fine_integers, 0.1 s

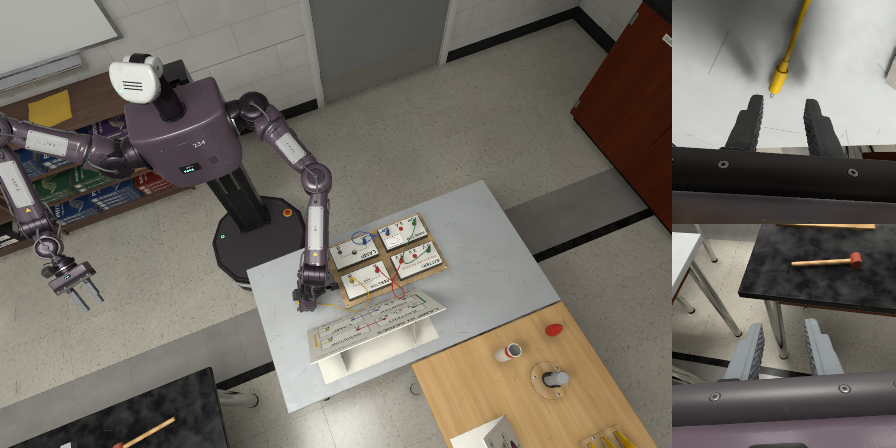R 420 -452 286, 79 19 -58, 24 -97 0, 36. L 583 133 44, -9 -39 -92, 98 -21 0, 36. Base. Camera 1001 237 1437, -43 8 -90, 35 93 -8
41952,-45157,28650,-26748,-3237,-13891,3599,58306,13253,4429,22192,17931,-4629,3606,0,0,0

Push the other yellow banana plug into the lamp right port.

41933,-45146,28661,-26749,-3244,-13894,3599,58106,13976,2933,23227,16764,-4833,3606,1,3,-2
